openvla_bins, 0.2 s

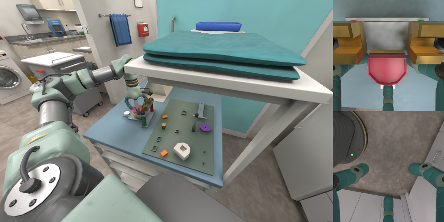R 483 426 151, 0 77 64, 81 38 -45, 70, tips 0 -43 147, 38 22 147, -37 21 147. L -165 -15 647, 0 76 64, 29 62 -73, 64, tips 0 38 146, 38 -21 147, -33 -20 146. Base. Head 34 40. Camera 480, 0 -76 -65

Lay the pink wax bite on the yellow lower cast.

128 128 128 128 128 128 126 128 128 128 128 128 128 128 128 128 129 130 130 128 128 128 88 128 128 128 128 128 128 128 128 128 128 128 128 128 128
